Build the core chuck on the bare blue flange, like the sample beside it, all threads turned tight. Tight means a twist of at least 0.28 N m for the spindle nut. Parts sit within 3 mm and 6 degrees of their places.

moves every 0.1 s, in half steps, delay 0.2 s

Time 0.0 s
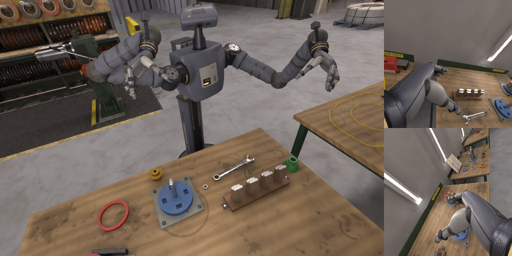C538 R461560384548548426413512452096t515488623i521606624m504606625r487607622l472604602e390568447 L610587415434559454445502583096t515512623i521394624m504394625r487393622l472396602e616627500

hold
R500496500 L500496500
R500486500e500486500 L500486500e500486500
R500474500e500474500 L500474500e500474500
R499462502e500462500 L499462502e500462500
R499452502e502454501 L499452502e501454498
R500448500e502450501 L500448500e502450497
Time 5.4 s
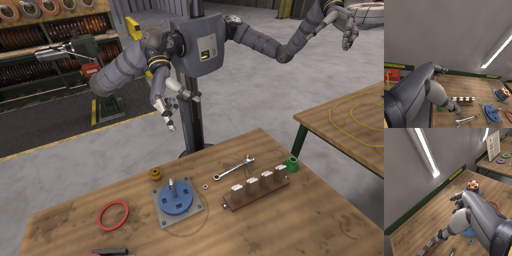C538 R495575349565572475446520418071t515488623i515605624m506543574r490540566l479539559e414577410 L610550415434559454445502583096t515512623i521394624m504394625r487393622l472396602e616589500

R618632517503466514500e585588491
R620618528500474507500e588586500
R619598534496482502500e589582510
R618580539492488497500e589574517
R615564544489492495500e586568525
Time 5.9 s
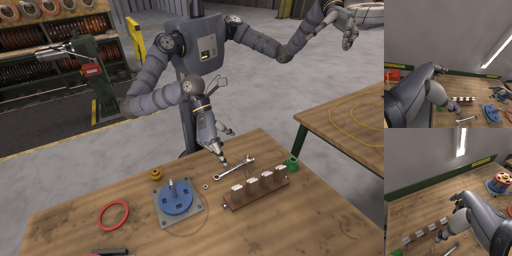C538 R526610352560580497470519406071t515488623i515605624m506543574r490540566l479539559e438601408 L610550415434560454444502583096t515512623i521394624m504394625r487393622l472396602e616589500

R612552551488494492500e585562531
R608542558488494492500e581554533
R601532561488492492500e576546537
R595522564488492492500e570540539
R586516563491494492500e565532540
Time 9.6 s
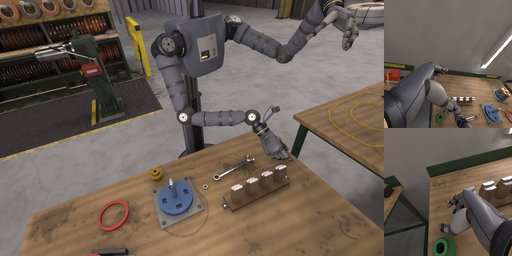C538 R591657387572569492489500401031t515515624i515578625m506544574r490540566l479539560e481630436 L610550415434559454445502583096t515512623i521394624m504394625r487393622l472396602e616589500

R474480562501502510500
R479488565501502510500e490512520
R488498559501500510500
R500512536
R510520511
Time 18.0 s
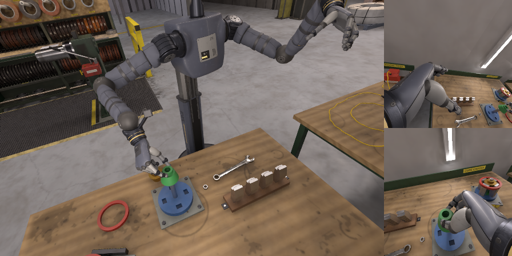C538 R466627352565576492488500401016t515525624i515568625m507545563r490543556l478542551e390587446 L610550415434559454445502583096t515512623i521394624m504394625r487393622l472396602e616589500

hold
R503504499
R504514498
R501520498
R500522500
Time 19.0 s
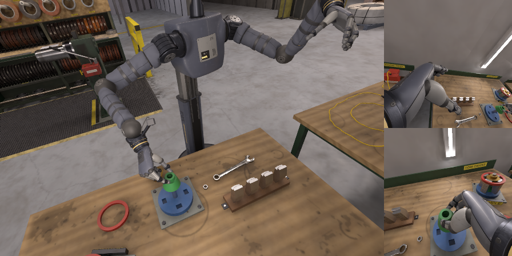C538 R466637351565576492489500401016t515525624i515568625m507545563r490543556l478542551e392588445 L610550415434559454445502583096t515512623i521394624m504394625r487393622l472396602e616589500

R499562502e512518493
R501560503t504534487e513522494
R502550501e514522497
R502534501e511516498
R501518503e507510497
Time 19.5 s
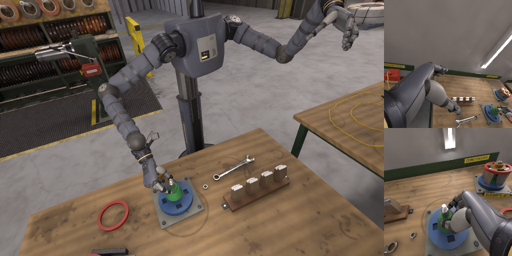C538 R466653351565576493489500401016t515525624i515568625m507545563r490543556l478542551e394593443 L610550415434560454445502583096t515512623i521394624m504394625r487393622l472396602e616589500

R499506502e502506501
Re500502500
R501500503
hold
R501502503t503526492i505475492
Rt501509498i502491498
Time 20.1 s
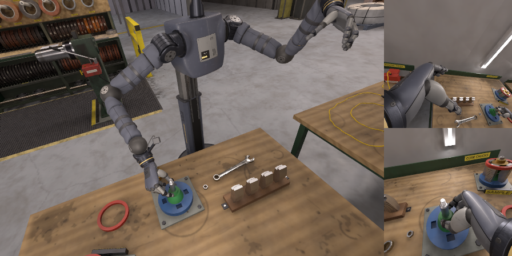C538 R466657351565576492488500401016t515525624i515568625m507545563r490543556l478542551e396595443 L610550415434559454445502583096t515512623i521394624m504394625r487393622l472396602e616589500

Rt500499500i499501500
R502498501t499498500i498502500
R500498500t500497500i499502500
R497498501t500496500i500503500
Rt500493500i500506500m500499505r500498504l501498503
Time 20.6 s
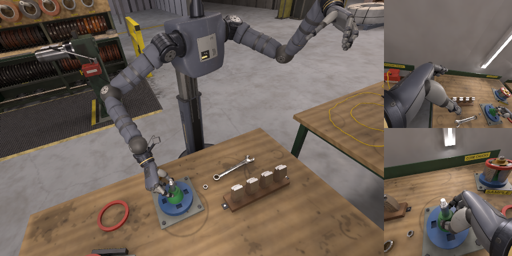C538 R466657351565576492488500401021t515522624i514572626m507545563r490543556l478542551e396595443 L610550415434559454445502583096t515512623i521394624m504394625r487393622l472396602e616589500

R497498501t500495500i501504500m500500506r500499503l501497504
R497496501t500498500m500500506r500498506l500499503
R494488501m500500506r500500504l500499502
R487478501r500500504l500500502
R480464501m500500503r500500502
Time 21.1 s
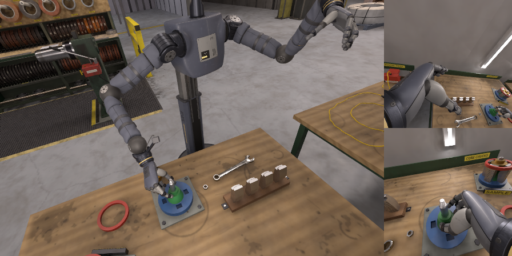C538 R465656351565576492488500401028t515516624i515576626m507544571r490541562l478540555e395594443 L610550415434559454445502583096t515512623i521394624m504394625r487393622l472396602e616589500

R479450503r500500502l500500502
R499430509500506500500r500500502e486492525
R526416512501514503500l500500502e499530531
R558434516501520506500r500499501
R582462517501524506500r500499501l501500501
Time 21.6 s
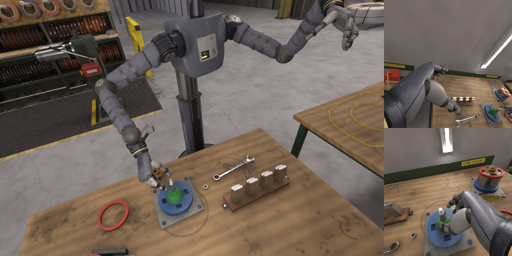C538 R464640353564576489484500401028t515517624i515576626m507544574r490541565l478540558e392591448 L610550415434559454445502583096t515512623i521394624m504394625r487393622l472396602e616589500

R574480510501520503500l501500501
R551492507501514503500
R523500505l500499501
R505500503
R499500502
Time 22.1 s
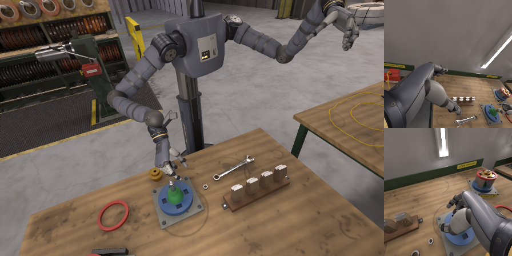C538 R479635355559579481469500405028t515517624i515576626m507544574r490540566l479540559e400604445 L610550415434559454444502583096t515512623i521394624m504394625r487393622l472396602e616589500

hold
hold
hold
R500502500
R498502499
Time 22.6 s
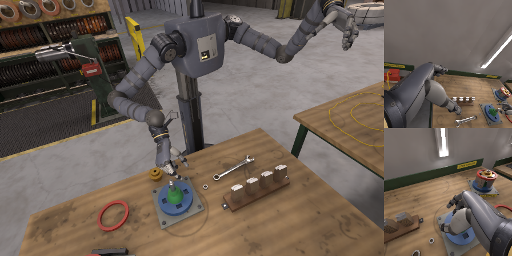C538 R480635355559579481469500405028t515517624i515576626m507544574r490540566l478539560e401604444 L610550415434559454445502583096t515512623i521394624m504394625r487393622l472396602e616589500

hold
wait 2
Ri500501500m499500501
Rt500494501i501509501m499500512
Rt500483501i504516501m498510532
Rt500477499i505523499m499539546
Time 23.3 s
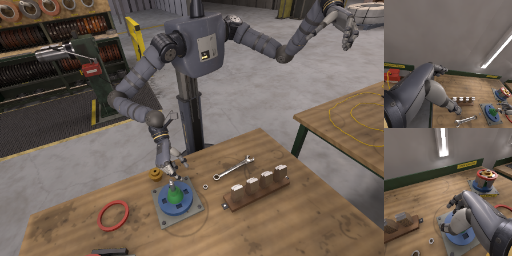C538 R479635355559579481469500405028t515517624i515577626m506544574r490540566l478539560e401604444 L610550415434559454445502583096t515512623i521394624m504394625r487393622l472396602e616590500

Rt500479498i506520498m501559536
Rt500487498i505512498m502543516
Rm502524501
Rm500510499
hold
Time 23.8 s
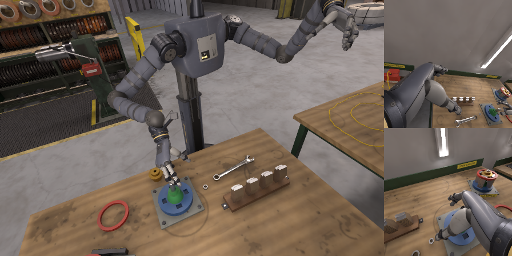C538 R479635355559579481469500405096t515489623i523605624m506598626r490540566l478539560e401604444 L610550415434559454445502583096t515512623i521394624m504394625r487393622l472396602e616589500

R511500502500502500500t500508501i500489501m500489500
R526500505500506500500t500516501i500485501m500488500
R551502509502512501500t500515501i500487500m500488500
R578506515502518504500t500512500i500489500m500488500
R601504518501526506500t500513500i500488500m500488500
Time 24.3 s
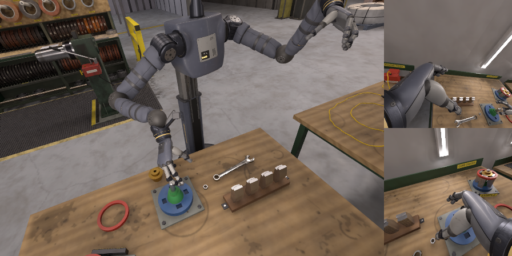C538 R482635355558579479467500406083t515497624i524595626m506596625r490540566l478539560e403606443 L610550415434559454445502583096t515512623i521394624m504394625r487393622l472396602e616589500

R615502522503534507500t500506500i500489500m500488500
R622502522505540508500t500504500i500495500m500495500
R622502522505544508500t500503500i500497500m500496500e678550468
R623502523505544508500i500499500e682528477
R621502524507544507500t500500499m500499500e682508487
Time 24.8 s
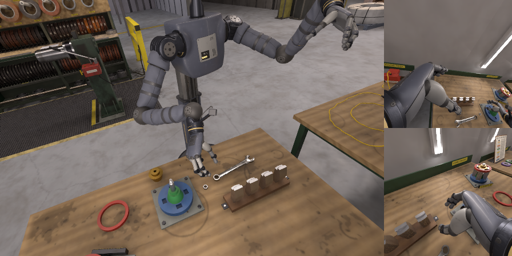C538 R512637359545582466439501421051t515513624i524578625m506579625r490540566l478539560e444627432 L610550415434560454444502583096t515512623i521394624m504394625r487393622l472396602e616589500

R621504524508544505500t500505499i500497499m500497499r500500499l500501499e677488496
R622504522507540504500t500502500i500499500m501500500r500501500l501500500e667470504
R616508520506534506500t500504500i500498500m500498500l501500500e649460509
R603514514505528503500t500499500i500501500m500501500r500500501e627452513
R575522506503518502500t500499500m500501500
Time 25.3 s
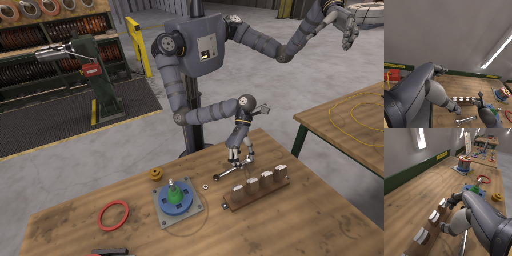C538 R541638364527586457415501448044t515517624i524576625m506576625r490540566l479539559e482625429 L610550415434559454444502583096t515512623i521394624m504394625r487393622l472396602e616589500

R535530497503508499500i500502500
R507528493
R497514493
R498504499500500500500
hold
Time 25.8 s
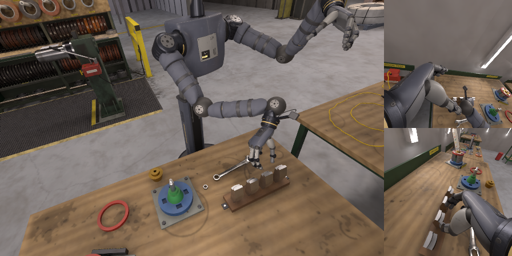C538 R558644364519588456408500461045t515517624i524577625m506577625r490540567l479539560e503617431 L610550415434559454445502583096t515512623i521394624m504394625r487393622l472396602e616589500

hold
R500500500
R498502499
R500514493e497496491
R502530489e496492483
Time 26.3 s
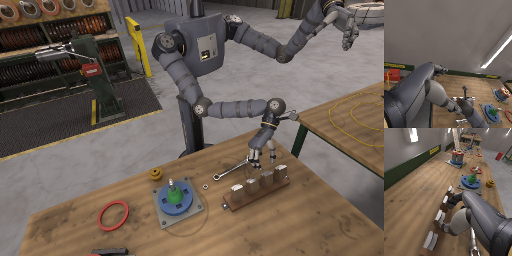C538 R558644364518588456408500462045t515517624i524577625m506577625r490540567l479539560e503617431 L610550415434559454445502583096t515512623i521394624m504394625r487393622l472396602e616589500

R505544484502500501500
R506550483
R506540487
R503524492e502494494
R501512496
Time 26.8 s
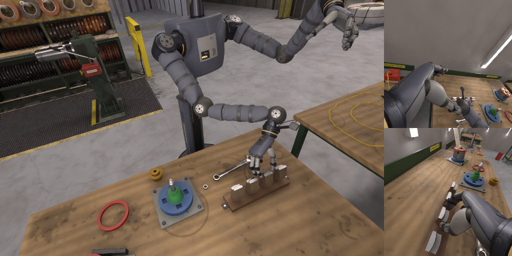C538 R559654361518589457408500462045t515517624i524577625m506577625r490540567l479539560e504615430 L610550415434559454445502583096t515512623i521394624m504394625r487393622l472396602e616589500

hold
hold
hold
Rm500502500
Rm500503500
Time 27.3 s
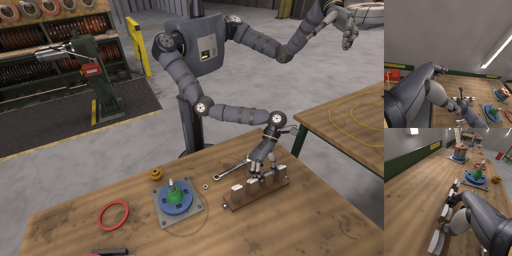C538 R559656360518588457408500462045t515517624i524577625m506576625r490540567l479539560e504614429 L610550415434559454445502583096t515512623i521394624m504394625r487393622l472396602e616589500

Rt500507500i500493500m500494500
Rt500512500i500489500m500489500
Rt500504500i500495500m500496500r500500499
Rt501507499i500498500m500498499l500500499
Rt502520495i499493498m500493497r500500497l500500498
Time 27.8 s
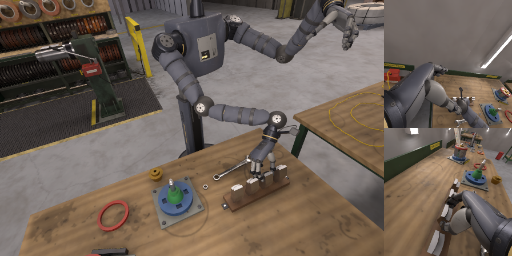C538 R559657360518588457408500462032t515522624i524570625m506570625r490540567l479539560e504614429 L610550415434559454445502583096t515512623i521394624m504394625r487393622l472396602e616589500

Rt503531489i498487496m499487495r500500497l500500497
R500494500t503530489i498486496m499486495r500500497
R498484499t503532489i498484496m499483495r500500497l501501497
R498464499m500483494r500500497
R500440500498496499500r500500497l500501498
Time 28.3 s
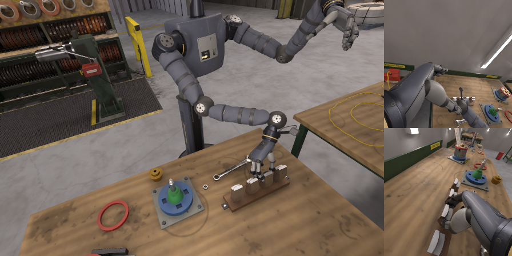C538 R559656360518589457408500462030t515525624i523570625m506571625r490540563l479539556e504614429 L610550415434559454445502583096t515512623i521394624m504394625r487393622l472396602e616589500

R498414503498490499500t504530489m500484494r500500497l500500498
R493396503500482500500t504529490i499486496m499485494l500500498
R479390499500476500500t504527491m499486495r500501498l500501498e459496464
R455396492500470500500i499487496e436500456
R428414486500466500500t504526492r499501498l500501499e412510459
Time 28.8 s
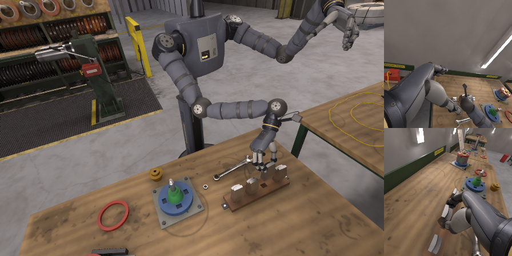C538 R559640360521589459411500455030t514525624i523570625m506570625r491540559l479540553e501614426 L610550415434559454445502583096t515512623i521394624m504394625r487393622l472396602e616589500

R404442483500464500500r499501499l500501499e388518468
R389466483500462500500e368520476
R385478483498460499500e354514486
R383484481498458499500i499488497m500487495r500502499e347504496
R384486480500456500500e345492504
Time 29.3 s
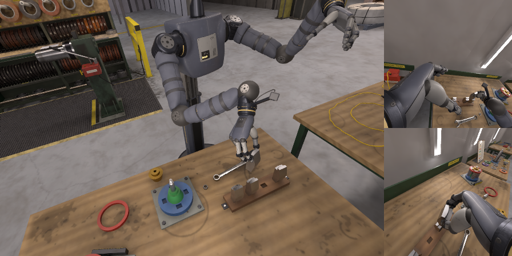C538 R539621357533589468430500429030t515524624i523570625m506570625r490541557l478542551e474617417 L610550415434559454445502583096t515512623i521394624m504394625r487393622l472396602e616589500

R386486481500456500500e345478514
R386486481498456499500e346464524
R385486483498456499500
R385486483500456500500
R386484481500456500500
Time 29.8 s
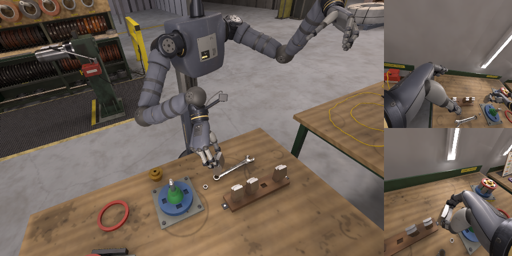C538 R504619352544588486469500405030t515524624i523570625m506570625r490543556l478542551e424610423 L610550415434559454445502583096t515512623i521394624m504394625r487393622l472396602e616589500

R387484479499458497500e417458544
R388484477499460497500e445476541
R388490477498462499500
R394506479497464501500
R407540485500468500500
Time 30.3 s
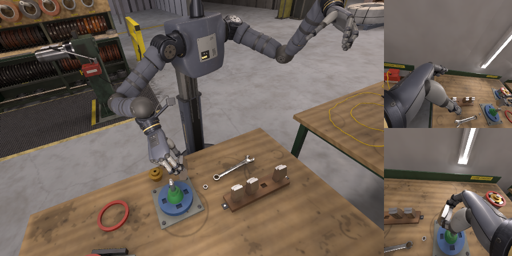C538 R473617348547588505509500400030t515524624i523570625m506570625r490543556l478542551e404600434 L610550415434559454445502583096t515512623i521394624m504394625r487393622l472396602e616589500

R433570490500470500500
R464594496500474500500
R489596498499480502500
R502582501499490502500
R505556503
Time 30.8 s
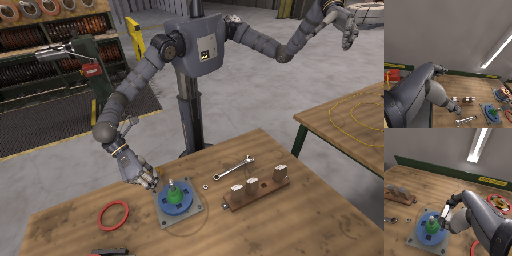C538 R455631346545588516534500406030t515524624i523570625m506570625r490543556l478542551e405603436 L610550415434560454445502583096t515512623i521394624m504394625r487393622l472396602e616589500

R506536506
R504520505
R504514505
R503508502
hold
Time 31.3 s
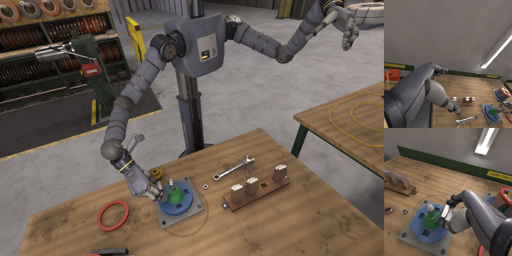C538 R456648346544588518538500408030t515524624i523570625m506570625r490543556l478542551e409609437 L610550415434559454445502583096t515512623i521394624m504394625r487393622l472396602e616589500

R499496502500498500500
R499494502
hold
R501496503
R501500506498500503500
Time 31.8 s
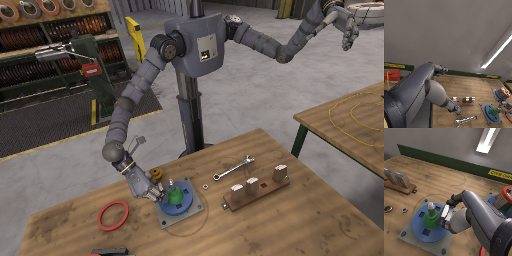C538 R456649346543588519539500408030t515524624i523570625m506570625r490543556l478542551e410610437 L610550415434559454445502583096t515512623i521394624m504394625r487393622l472396602e616589500

R501504506
R499504504
R499506502499500502500
R499508502
R501506503
